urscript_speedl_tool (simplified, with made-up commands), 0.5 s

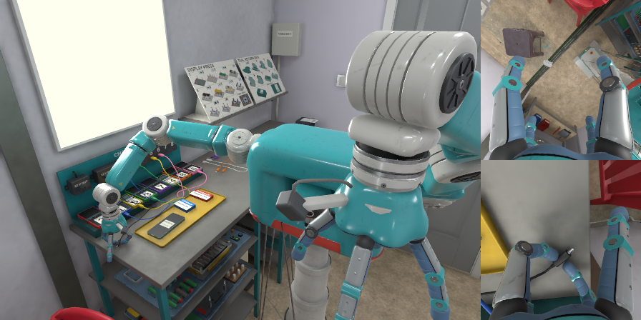R -466 739 858, 0 100 0, -100 0 -2, 14, tips 0 -14 111, 88 0 115, 0 13 111, -89 0 114. L 128 254 234, -1 100 0, -83 -1 56, 126, tips 0 73 123, 73 0 123, 0 -73 123, -73 0 123. Base. Camera 741, -1 42 91, 100 2 0

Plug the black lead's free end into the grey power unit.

right: speedl(in_tool([0.000, -0.001, 0.001, 0.00, 0.00, 0.00]), a=5)
right: rq_move(242)
right: set_thumb([0.000, 0.007, 0.000])
right: set_index([0.017, 0.000, -0.016])
right: set_middle([0.000, -0.006, 0.000])
right: set_ring([-0.015, 0.000, -0.011])
left: speedl(in_tool([0.000, 0.000, 0.000, 0.00, 0.00, 0.00]), a=5)
left: rq_move(0)
left: set_thumb([0.000, 0.000, 0.000])
left: set_index([0.000, 0.000, 0.000])
left: set_middle([0.000, 0.000, 0.000])
left: set_ring([0.000, 0.000, 0.000])
set_base([0.000, 0.000, 0.000])
